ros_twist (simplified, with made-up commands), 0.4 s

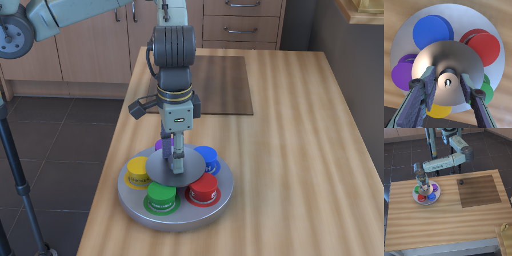R 569 -342 86, 0 0 -100, 6 -100 0, 40. Camera 478 -1016 659, 15 79 -59, 98 -17 1

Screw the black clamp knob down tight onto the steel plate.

twist: {linear: {x: 0.000, y: 0.027, z: 0.128}, angular: {x: 0.02, y: 0.00, z: 0.14}}
gripper: {position: 0.052}
